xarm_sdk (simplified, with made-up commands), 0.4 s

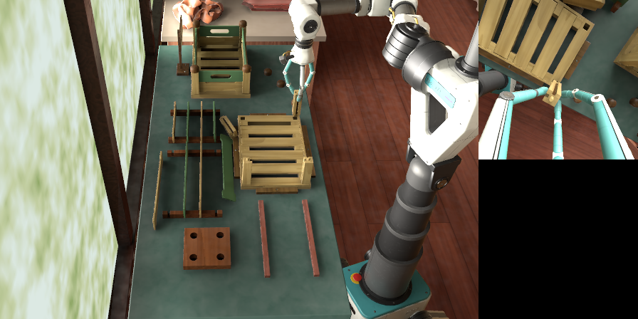R 167 -525 126, -1 0 -100, -34 -94 1, 22, tips 0 -30 201, 10 4 199, -9 4 199. Base. Camera 949 829 1328, -27 -65 -71, -93 36 2
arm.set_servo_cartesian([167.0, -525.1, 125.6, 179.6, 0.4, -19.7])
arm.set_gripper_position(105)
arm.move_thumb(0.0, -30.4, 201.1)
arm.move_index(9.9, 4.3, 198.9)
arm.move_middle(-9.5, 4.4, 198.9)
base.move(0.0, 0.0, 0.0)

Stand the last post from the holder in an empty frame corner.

arm.set_servo_cartesian([168.7, -525.1, 125.0, 179.5, 0.3, -19.7])
arm.set_gripper_position(33)
arm.move_thumb(0.0, -23.4, 199.6)
arm.move_index(10.0, -0.3, 198.3)
arm.move_middle(-9.1, -1.0, 198.0)
base.move(0.1, -0.2, 0.0)
